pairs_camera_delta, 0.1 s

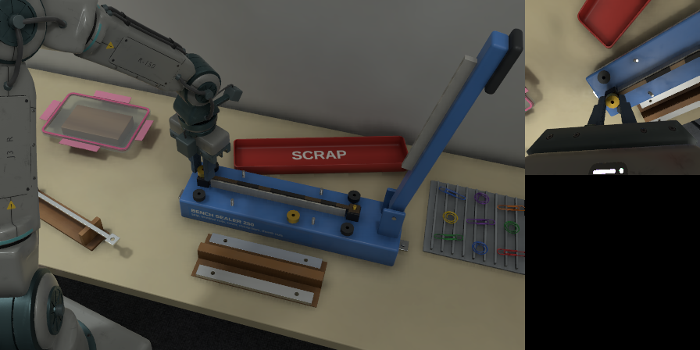R -116 -10 1147, -1 66 75, 77 49 -41, 24. Base. Camera 951, 2 -66 -75

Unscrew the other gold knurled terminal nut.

position x=-1 y=-1 z=+0 rotation rx=+0.0 ry=-1.3 rz=-1.5 grip=-23
